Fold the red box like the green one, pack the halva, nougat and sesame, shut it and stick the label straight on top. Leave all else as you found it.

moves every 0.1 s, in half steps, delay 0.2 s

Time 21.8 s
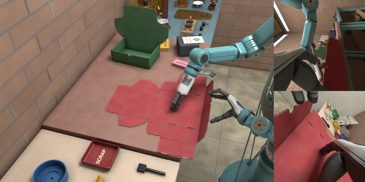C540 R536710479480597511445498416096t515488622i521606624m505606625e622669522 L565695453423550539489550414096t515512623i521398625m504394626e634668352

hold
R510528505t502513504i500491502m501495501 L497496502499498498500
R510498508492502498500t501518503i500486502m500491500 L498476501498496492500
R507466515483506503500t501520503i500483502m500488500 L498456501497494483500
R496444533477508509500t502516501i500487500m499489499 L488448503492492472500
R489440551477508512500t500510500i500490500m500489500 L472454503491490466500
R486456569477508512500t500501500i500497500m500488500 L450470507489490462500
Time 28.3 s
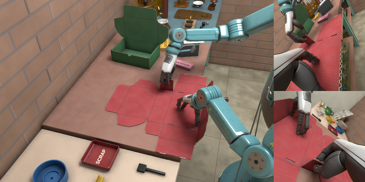C540 R524700504500600500444500417000t515541622i520554624m504558625e606653533 L542710457494600499542502409096t515509623i521395624m503393624e581671369

Lt502499501
hold
Lt503498501
Lm503503502
hold
hold
Lm502504502
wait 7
Lm502505502
hold
hold
hold
hold
hold
R511500498510502513500
R522496498517504525500 Lm502505501
R528494492522504531500 Lt503498500
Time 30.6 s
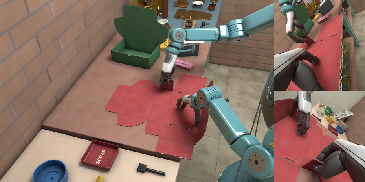C540 R524700504500600500444500417000t515541622i521553623m504558625e606653533 L542710457494600500542502410096t515509623i521395625m504393625e581671368

R525494487522502531500t502507498i500498500
R525494483522500531500t502506498m501496498
R526498484522498531500t502507498i500497499m501495498 Lm499505502
R527502486523500533500t502509497i500496499
R527504486520500530500t503510496i500495498 Lt505497501
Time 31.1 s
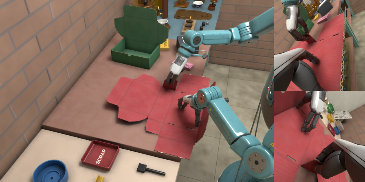C540 R529699503478596516442500419000t515541623i521554624m504558625e620659538 L543710457494600500542502409096t515511622i521395625m507394625e581671368

R526506484510502520500t503511496m500495498
R524510481497504511500i499495498 Lm497504503
R522516479493506507500t504510496 Lt507496501m496503503
R524522478491508505500 Lm495503503
R522526479492512502500t507510497i500494498 Lm494502502
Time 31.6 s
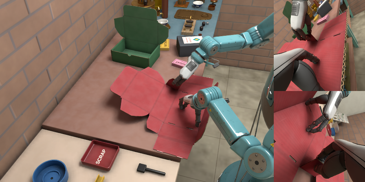C540 R535699500455584529441497419000t513541622i521554624m504558625e633665537 L543710457494600501540503409096t513512622i521396625m509395625e581671368

R518532480492514502500m500494498 Lt508496501
R515540482492514502500 Lm493502502
R511548484494514501500 Lt508497501
R506554491496510498500t509507497i499491496m500494497 Lm492502502
R502558499 Lt509497501m493502501
